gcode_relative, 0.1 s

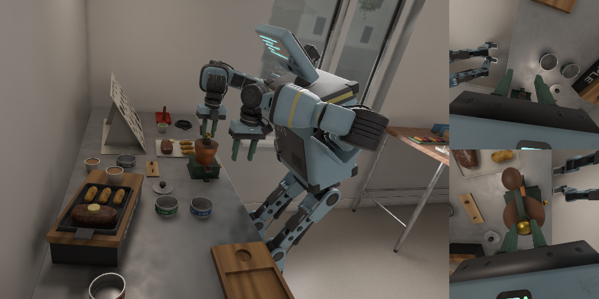R 483 -6 180, 1 1 -100, -100 1 -1, 27. L 454 267 223, 1 0 -100, 100 -3 1, 46. Base. Camera 858 1019 637, -37 -83 -43, -93 33 16

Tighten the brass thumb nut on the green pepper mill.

T1 G91 G1 X0.0 Y0.0 Z0.0 A0.1 B0.0 C-11.7 S0.4
